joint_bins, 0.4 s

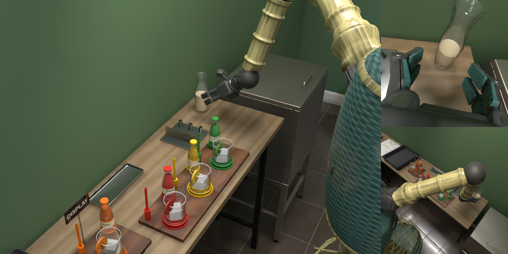R joints 149 57 -35 116 -8 42 -21, 522 -772 947, 59 -48 -65, -63 -78 0, 84. Torso joints 792. Base. Camera 463 911 1946, 8 -82 -57, -100 -9 0

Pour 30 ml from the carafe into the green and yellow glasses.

116 140 138 120 127 134 124 190 129 128 128 128
